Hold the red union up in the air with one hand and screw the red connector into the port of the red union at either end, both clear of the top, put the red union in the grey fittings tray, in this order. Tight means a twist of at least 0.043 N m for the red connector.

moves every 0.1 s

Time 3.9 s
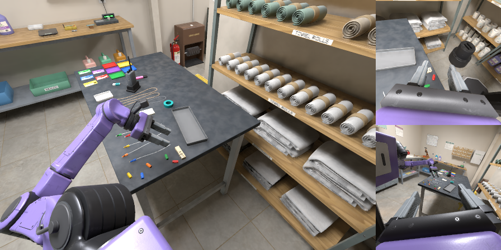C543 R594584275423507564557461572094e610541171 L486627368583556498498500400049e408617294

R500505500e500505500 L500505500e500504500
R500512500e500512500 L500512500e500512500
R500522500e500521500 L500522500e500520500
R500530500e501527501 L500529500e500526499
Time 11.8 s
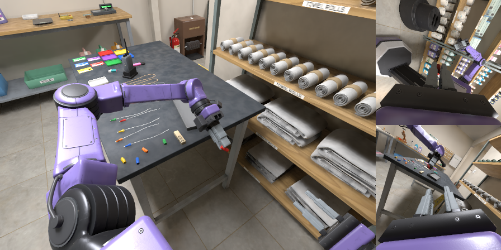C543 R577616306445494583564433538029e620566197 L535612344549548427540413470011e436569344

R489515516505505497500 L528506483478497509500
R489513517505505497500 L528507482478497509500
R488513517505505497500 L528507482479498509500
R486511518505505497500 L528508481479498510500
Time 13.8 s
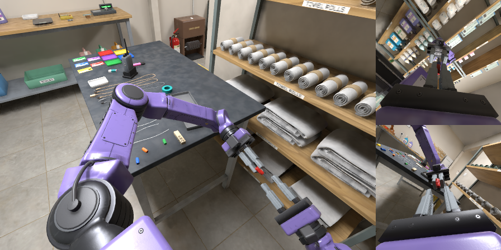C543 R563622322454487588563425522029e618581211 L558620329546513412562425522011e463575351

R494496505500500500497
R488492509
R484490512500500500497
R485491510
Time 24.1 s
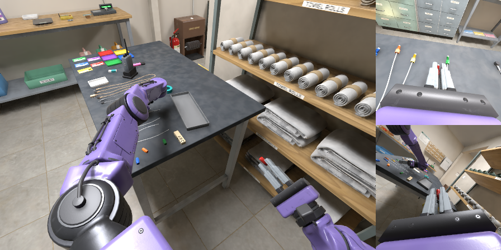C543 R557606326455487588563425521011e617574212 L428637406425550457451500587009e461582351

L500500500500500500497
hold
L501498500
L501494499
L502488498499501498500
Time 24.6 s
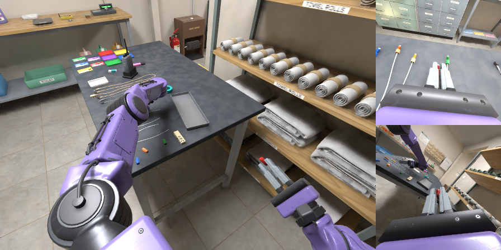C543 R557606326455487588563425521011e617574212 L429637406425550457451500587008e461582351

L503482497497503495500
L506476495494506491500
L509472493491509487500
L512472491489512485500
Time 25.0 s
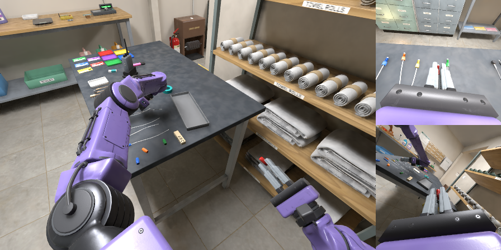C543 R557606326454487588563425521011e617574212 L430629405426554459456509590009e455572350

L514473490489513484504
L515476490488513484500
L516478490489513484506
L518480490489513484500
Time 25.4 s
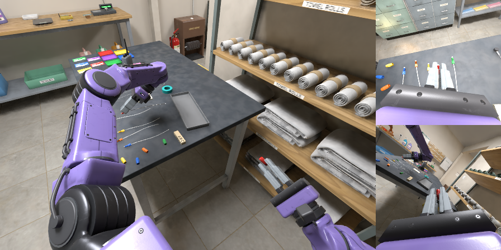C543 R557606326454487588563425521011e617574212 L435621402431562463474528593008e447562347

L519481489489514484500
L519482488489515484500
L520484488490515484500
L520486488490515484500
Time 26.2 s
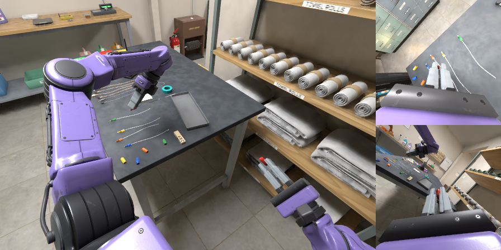C543 R557606326454487588563425521011e617574212 L449611394445578469522549584008e437553340

L523490487492517485500
L524490488492517485500
L524491487493517485500
L524491487493517486500
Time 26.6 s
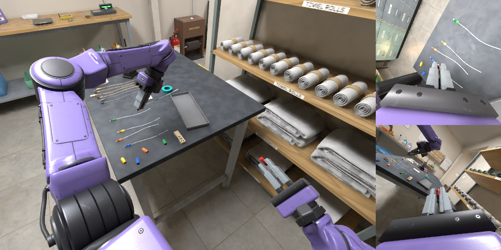C543 R557606326454487588563425521011e617574212 L457607390453584472546550573008e434552338

L524491487493518486500
L525492487493518486500e490512499
L525492487494518485500e488521501
L526493486494518485500e488526502
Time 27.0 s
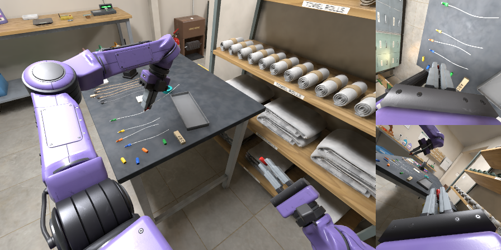C543 R557606326455487588563425521011e617574212 L465604386462589475568546557008e430555337

L525493486494518486500e492518501
L526494486495519486500e496513502
L526494486495519486500e496511501
L527494485495519486500e497510501
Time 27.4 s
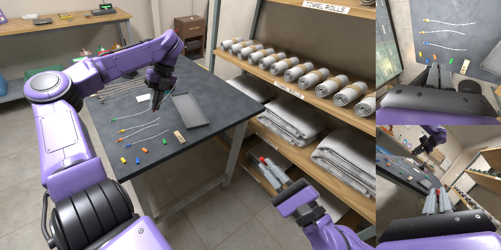C543 R557606326455487588563425521011e617574212 L474602381471593477586536537008e428560338

L527494485495518486500e499509502
L527495485495518486500e500507502
L527495485496519485500
L527495485496519485500
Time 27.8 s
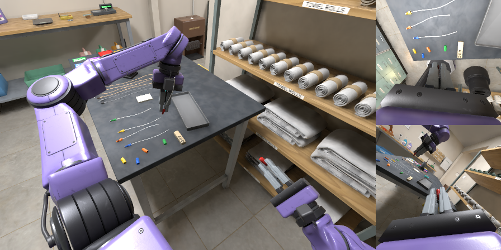C543 R557606326455487588563425521011e617574212 L483600376482595476596523516008e428563338

L528495485496519485500
L528495484496519486500
L528495484496519486500
L528496484496519486500
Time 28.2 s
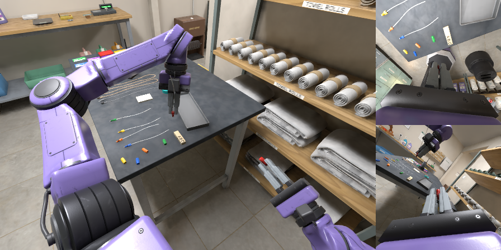C543 R557606326455487588563425521011e617574212 L492599371492597475600506492008e429564339

L528496484495518485500
L529497483495518485500
L529496483495519485500
L529497483496519486500
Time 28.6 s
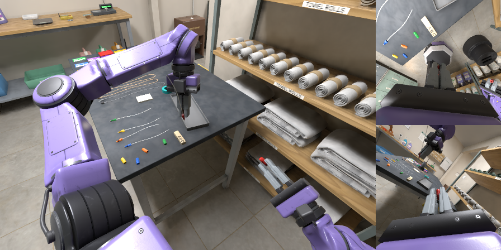C543 R557606326455487588563425521011e617574212 L502598366502596470595489471008e430563340

L529497483496519486500
L529497482496518486500
L529497482495519485500
L528498482495519485500
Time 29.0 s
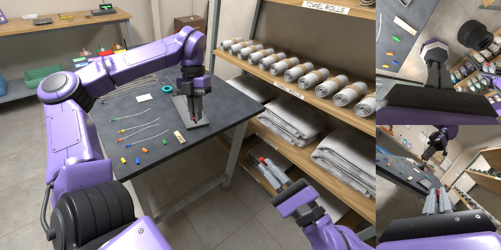C543 R557606326455487588563425521011e617574212 L510597360509593466585475454008e433561341

L528498482496519485500
L528499482496518485500
L529499482496518485500
L529500482496518485500
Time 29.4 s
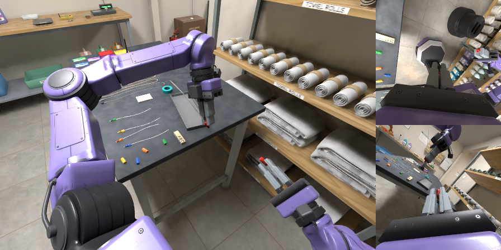C543 R557606326455487588563425521011e617574212 L521596354517589457565458437008e437560342

L529500481496518484500
L529500481497518484500
L529501481497518484500
L529502481497518484500
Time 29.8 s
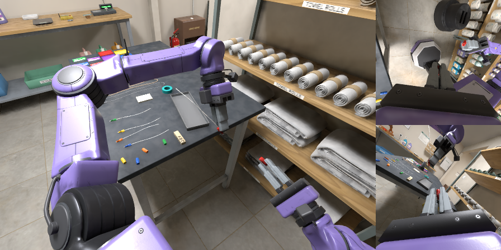C543 R557606326455487588563425521011e617574212 L531596347522584450541445427008e441558344

L529503480497517484500
L529503480497517483500
L529504480497517483500
L529506480498516483500
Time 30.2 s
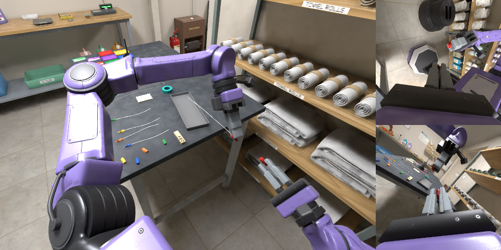C543 R557606326455487588563425521011e617574212 L541597340526577442515437423008e447558346

L528508480498515483500
L525508482498512486500
L520508486498508490500
L514506491499504495500
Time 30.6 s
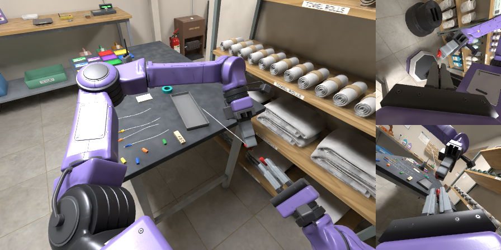C543 R557606326455487588563425521011e617574212 L549599335529572436494435424008e452559347

hold
hold
hold
hold
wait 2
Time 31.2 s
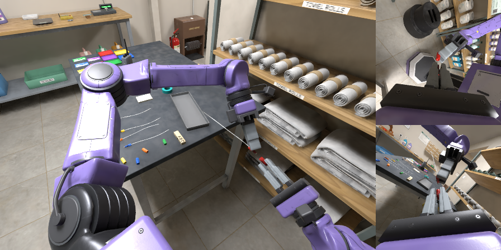C543 R557606326455487588563425521011e617574212 L551600333529571436490435425008e454559347

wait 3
L501503499500501500500
L503505499
L505506497
L506505497501500499500
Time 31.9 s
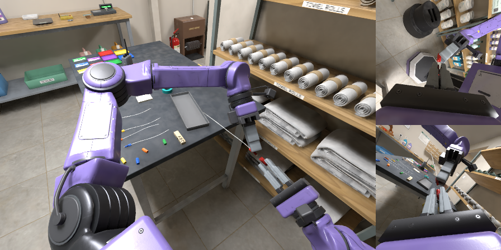C543 R557606326455487588563425521011e617574212 L552602333529571435490435425008e455559348

L506504496
L505503496
L504502497500500500500
L504502497
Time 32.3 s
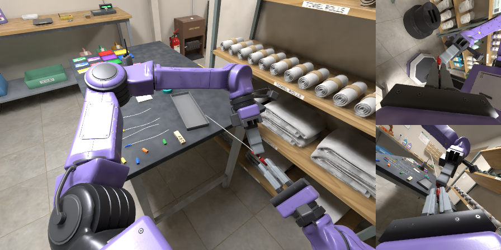C543 R557606326455487588563425521011e617574212 L554603332529571436489436424008e456559348

L504502498
L504503497
L503502498
L503502498
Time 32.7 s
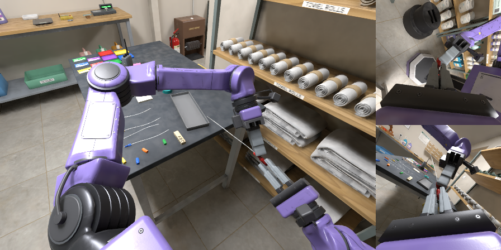C543 R557606326455487588563425521011e617574212 L555604331529571436489436424008e457559348

hold
hold
hold
R499499500495496503500 L500500499506504496500
R500499500490493506500 L500500499512508491500
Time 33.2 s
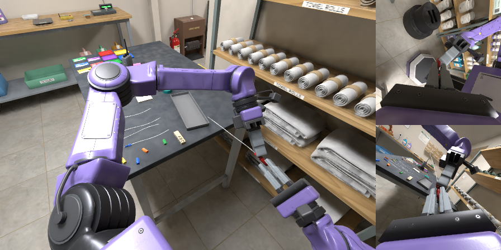C543 R557606326454488588563426523011e617574212 L555604330529571436489436424008e457559348

R500498500485490510500 L500499498520512486500
R500498501482488512500e495472504 L500499498524515484500
R500498501479486515500 L500499498527518482500
R501499502477485516500 L500500498529519480500
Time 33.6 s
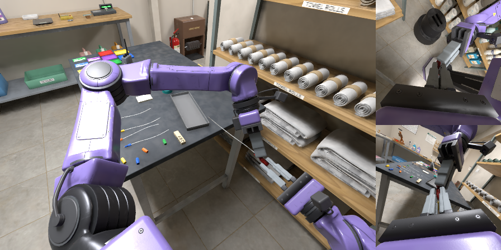C543 R557606326445497584567438541011e616566213 L555604330533579448470457415008e454557347

R501499502475484517500 L499500498531521478500
R500498502474484518500 L499500497533522477500
R500498502472483518500 L498500497534523477500
R500499502472483519500 L498501497534523477500
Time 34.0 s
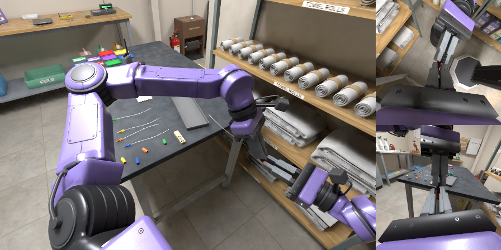C543 R558605327430507571566468568011e610556219 L555603329544585471444501417008e446559345

R500499502472482519500 L498501498534523477500
R500500502472483519500 L499502498534523477500
R500500502473483518500 L499502498533522478500
R500500502475484517500 L499502498531521479500
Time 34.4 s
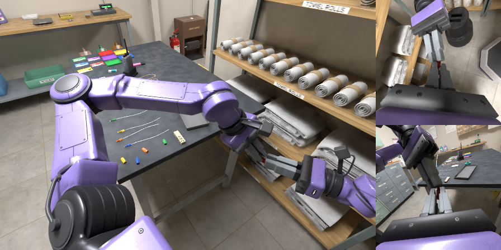C543 R559605327414511550551511586011e605556228 L554604329564576493432552449008e436565343

R499500501477485516500 L498502498529520480500
R499500501479486515500 L499502499527519482500
R499501501481488513500 L499502499523516484500
R499501501484490511500 L499502499520514487500
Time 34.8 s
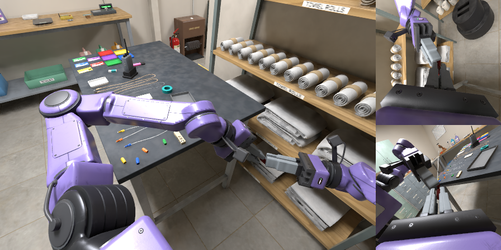C543 R559605328406506532532541585011e602565235 L554604328579561500440578485008e427574339

R499501501490493508500 L499501499513509491500
R499500500
L499499500501502499500
L499499501
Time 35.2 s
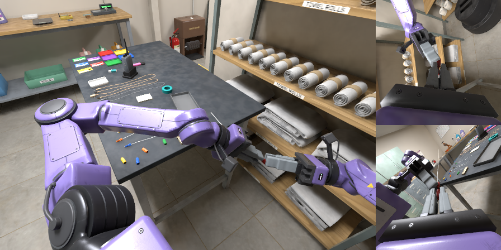C543 R559606328404502526524551583011e600570238 L554604328584555501445584499008e424577337

R500500500500500500500
L499499501
hold
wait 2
L500500500
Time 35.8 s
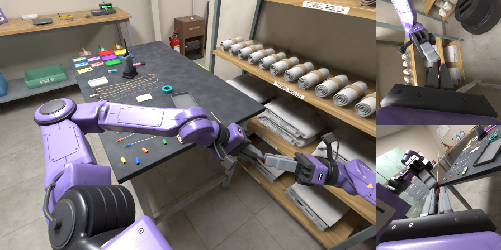C543 R558605328404501527524551583011e600570238 L553604328583555500445583498008e424578337

L501500499500500500511
hold
hold
hold
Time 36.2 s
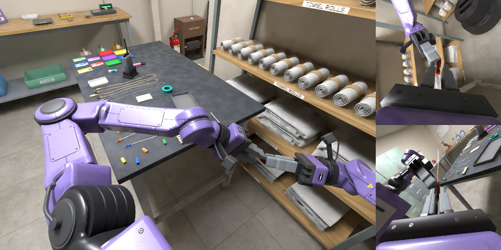C543 R559606328404502526524551583011e600570238 L553604328583555500445583498019e424577337

L500501500498500501500
L500501502487503504500
L500501504474505508500
L499499505463507510500
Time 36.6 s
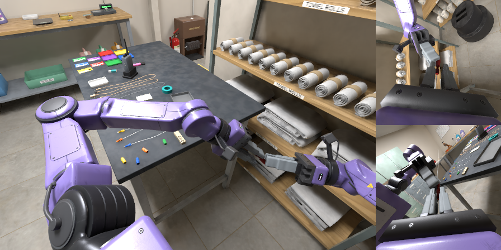C543 R559606328404502526524551583011e600570238 L553605329580559488440579486019e425576338

L499498505458507510500
L499498504456506507500
L499498503455503506500
L499498503453490512500
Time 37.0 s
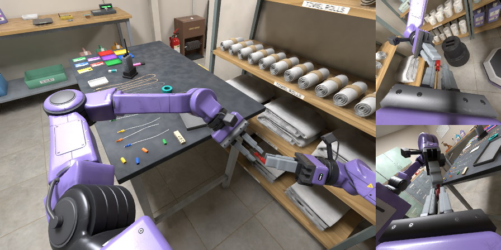C543 R559606328404502526524551583011e600570238 L553604330573551455432557454019e429573341

L500498502451478522500
L500499500449470531500
L500499499448467534500
L500500499448467535500
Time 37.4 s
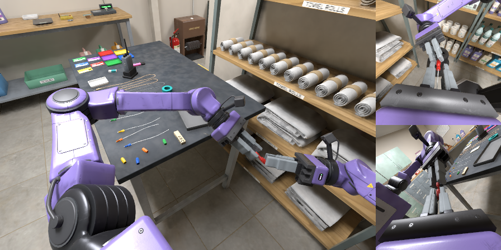C543 R559606328404502526524551583011e600570238 L553604331573547450446496416019e431572341

L500500500448467535500
L500500500448467536500
L500500500448467536500
L500500500449467536500
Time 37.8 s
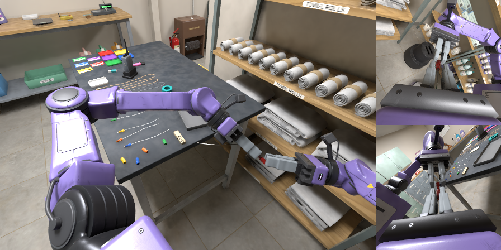C543 R559606328404502526524551583011e600570238 L553604331573547450494432427019e431572341

L500500500449466536500
L500500500448466536500
L500500499448466536500
L500500499448467536500
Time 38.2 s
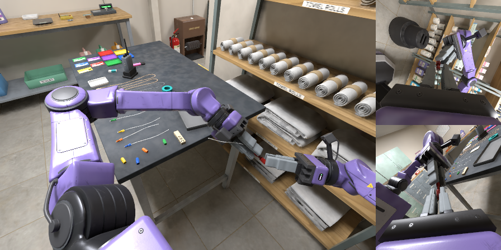C543 R559606328404502526524551583011e600570238 L553604331573547450546412486019e431571341

L500500500448467536500
L500500500448467536500
L500500500448467536500
L500500500448467536500
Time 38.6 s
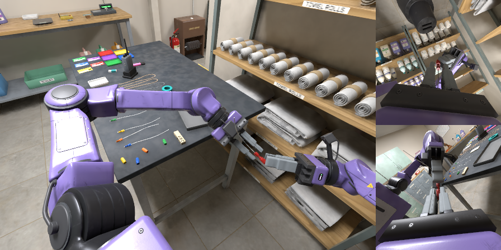C543 R559606328404502526524551583011e600570238 L553604331573547450569450553019e431570341

L500500500448466536500
L500499500448466536500
L500500499448467536500
L500500500448467536500
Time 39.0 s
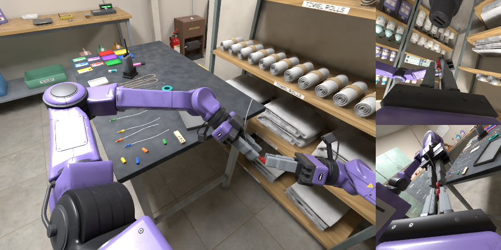C543 R559606328404502526524551583011e600570238 L553604331573547450546521586019e431568341

L500500500449467536500
L500500500449467536500
L500500500451468534500
L500500500465477524500
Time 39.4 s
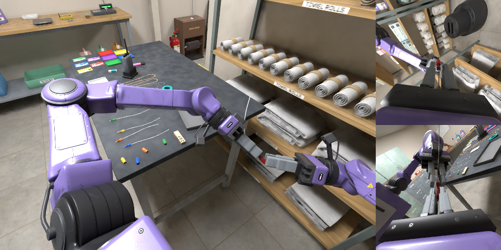C543 R559606328404502526524551583011e600570238 L553604331573547450495576565019e432566341

L500500500481488513500
hold
hold
hold
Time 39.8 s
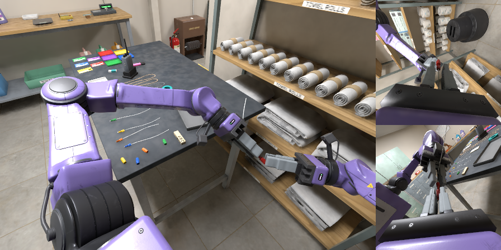C543 R559606328404502526524551583011e600570238 L553604331573547450486582556019e432565341

L500500500500500500481
hold
hold
hold
L500500500510506493500
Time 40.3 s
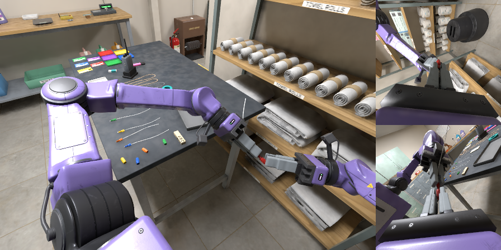C543 R559606328404502526524551583011e600570238 L553604331573547450486582556008e432565341

L500500499526516482500
L500500499542526472500
L500500499550532466500
L500500500553533465500
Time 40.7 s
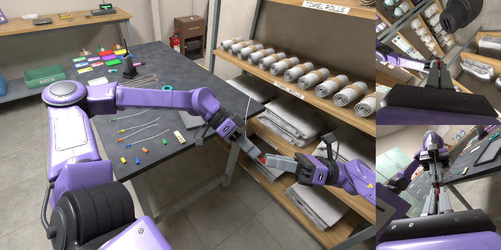C543 R559606328403502526523550583011e600570238 L553604331573547450527546584008e431567341

L500500500554534464500
L500500500554534464500
L500500500554534464500
L501500500554533464500
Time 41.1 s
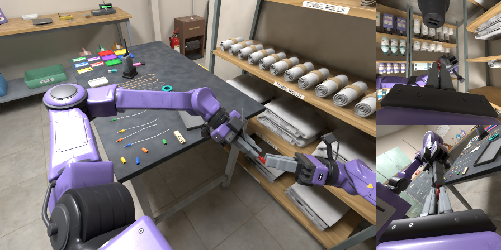C543 R558606328403502526523550583011e600570238 L553604331573547451562483576008e431569341

L501500500554533464500
L500500500554533464500
R499500500499501500500 L500500500554534464500
L500500500554534464500
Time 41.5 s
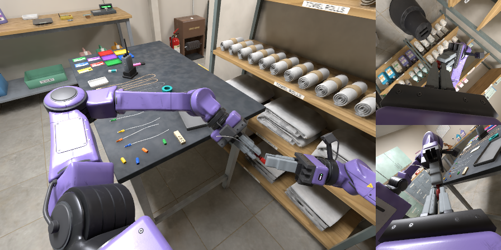C543 R558606328404502526523551583011e600570238 L553604330574547451558419510008e430571341

L500500500554534464500
R500500500 L501500500553533463500
L501500500553533463500
L500501500553533463500
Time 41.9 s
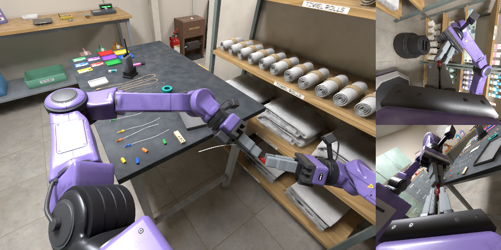C543 R559606328404502527524551583011e600569238 L553604330574546451512419442008e430572341

L500500500554534464500
L500501500554534464500
L501500500554534464500
L501501500554533464500
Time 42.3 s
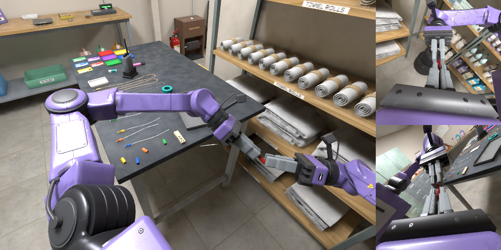C543 R558606328404502527524551583011e600569238 L553604330574546450458474413007e430573341

L501500500554533464500
L500500500554533464500
L500500500554534464500
L500500500554534464500
